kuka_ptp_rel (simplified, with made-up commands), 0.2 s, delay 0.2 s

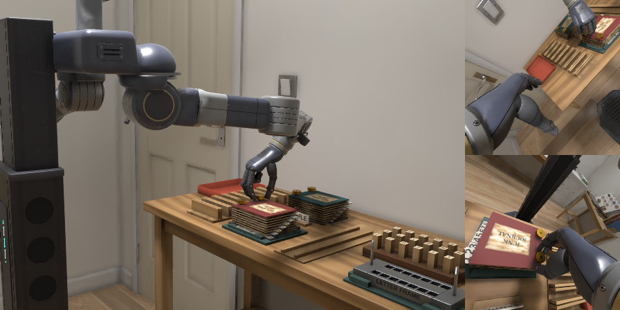R joints 9 83 -95 44 119 -104 -126, 492 -71 77, 0 0 -100, -95 30 0, 28, tips 15 25 124, 24 68 125, 6 68 126, -10 40 66, -21 39 60. L joints 88 80 -45 131 99 -103 27, 307 276 259, -12 0 -99, -96 24 12, 96, tips 15 12 123, 21 -106 124, 4 -106 125, -13 -107 122, -28 -104 102. Torso joints 567. Base. Camera -396 -1170 443, 57 80 -18, 81 -58 2

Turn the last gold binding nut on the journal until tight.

R: GRIP(18.3)
R: SET_thumb({thumb_x 0.0, thumb_y -4.0, thumb_z 0.1})
R: SET_index({index_x 0.0, index_y -1.8, index_z -0.6})
R: SET_middle({middle_x 0.0, middle_y -1.4, middle_z 0.1})
